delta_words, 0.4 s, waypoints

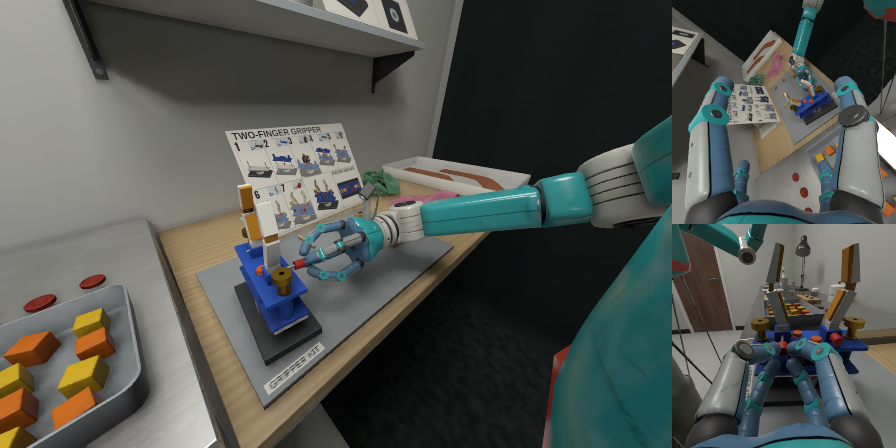R -38 207 275, -84 3 -54, -37 71 60, 14, tips 0 -14 123, 14 0 123, 0 13 123, -15 0 123. L -298 -82 101, 66 46 60, 67 0 -74, 126, tips 0 73 123, 73 0 123, 0 -73 123, -73 0 123. Base. Head -42 28. Camera 1184, 0 47 88, 100 0 0

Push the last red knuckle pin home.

R right 0 tipaway 0 close 12t500506500i492500500m500493500r507500500 L right 0 B500500500
